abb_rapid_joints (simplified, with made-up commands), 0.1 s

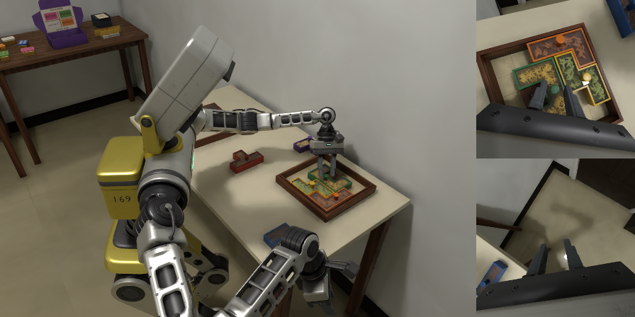R joints 61 75 -53 124 -111 88 56, 430 -329 148, 40 -8 -91, -20 -98 0, 33. L joints 60 32 -40 61 -101 95 -72, 563 220 67, 1 -49 -87, -100 -2 0, 33. Torso joints 341. Base. Camera 208 -778 917, 3 79 -61, 100 -4 -1
T_ROB_R: MoveAbsJ [61.0,74.6,-52.7,124.0,-111.5,88.4,56.4], v10, fine, tool0;
T_ROB_R: g_MoveTo 32.6;
T_ROB_L: MoveAbsJ [59.6,31.9,-39.5,60.7,-100.6,94.8,-71.9], v10, fine, tool0;
T_ROB_L: g_MoveTo 32.7;
Set_torso [341.0];
Set_base [0.0,0.0,0.0];

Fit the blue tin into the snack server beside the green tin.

T_ROB_R: MoveAbsJ [61.0,74.7,-52.7,124.1,-111.4,88.4,56.4], v10, fine, tool0;
T_ROB_L: MoveAbsJ [59.0,33.9,-38.4,70.2,-100.0,95.5,-60.3], v400, fine, tool0;
Set_base [-0.1,0.0,0.0];
